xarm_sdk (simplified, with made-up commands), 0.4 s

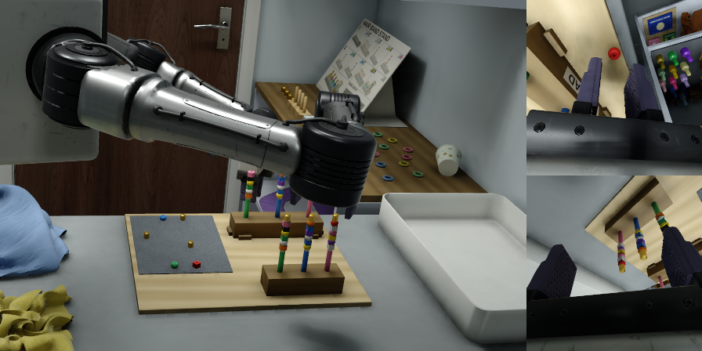R 491 -199 246, 0 0 -100, -70 71 0, 94. L 538 211 69, 0 0 -100, 65 76 0, 28. Base. Camera -179 -1295 831, 41 82 -39, 91 -40 11
right.set_servo_cartesian([491.1, -199.2, 246.5, -179.7, 0.1, -135.3])
right.set_gripper_position(850)
left.set_servo_cartesian([538.4, 211.4, 69.2, 179.9, -0.1, 139.7])
left.set_gripper_position(249)
base.move(0.0, 0.0, 0.0)

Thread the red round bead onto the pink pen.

left.set_servo_cartesian([538.0, 212.3, 32.2, 179.9, -0.1, 139.7])
base.move(0.0, -0.1, 0.0)
